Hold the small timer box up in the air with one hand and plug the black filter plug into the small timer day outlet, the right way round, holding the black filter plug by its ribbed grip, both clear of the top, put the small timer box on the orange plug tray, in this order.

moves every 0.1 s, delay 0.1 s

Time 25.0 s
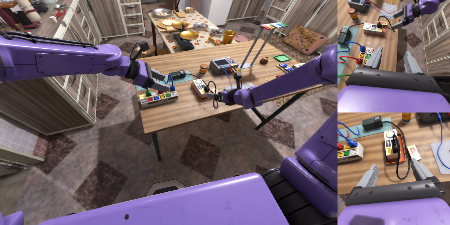C554 R567621368478566572596500529091e583514285 L497587349577560520525500403060e421518270

Re494491486
R502496497499500500500
hold
hold
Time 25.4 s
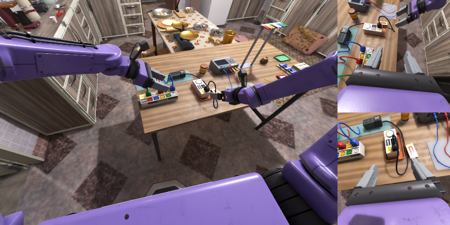C554 R568618366479567571596500528091e582511281 L497587349577560520525500403060e421518270

hold
hold
hold
hold
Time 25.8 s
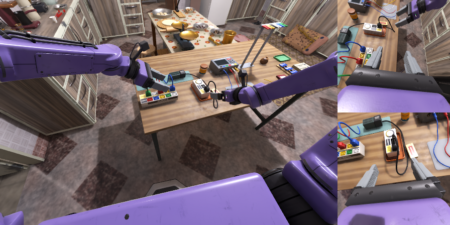C554 R568618366479567571596500529091e582511281 L497587349577560520525500403060e421518270

hold
hold
hold
hold
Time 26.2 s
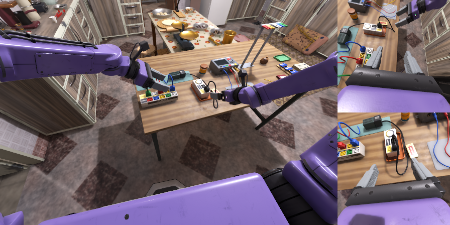C554 R568618366479567571596500529091e582511281 L497587349577560520525500403060e421518270

hold
hold
hold
hold
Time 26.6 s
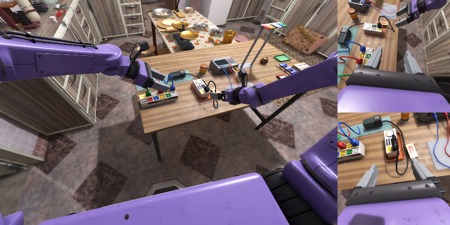C554 R568618366479567571596500529091e582511281 L497587349577560520525500403060e421518270

done
